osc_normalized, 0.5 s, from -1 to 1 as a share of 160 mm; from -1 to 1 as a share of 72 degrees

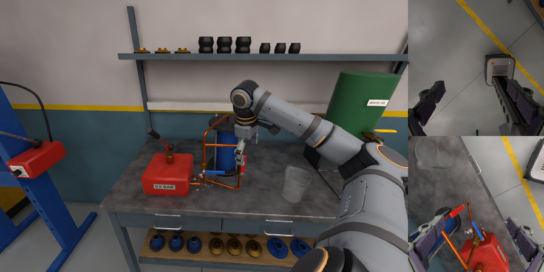R 400 -520 1219, 1 -26 -97, -23 94 -25, 106. L 402 336 1175, 0 0 -100, 0 -100 0, 106. Camera 122 -62 1555, 66 -59 -46, -66 -75 0

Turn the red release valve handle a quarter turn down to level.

[0.280, 0.066, -0.451, -0.245, -0.042, 0.231, -1.00, -0.001, 0.001, 0.000, 0.000, 0.000, 0.000, -1.00]
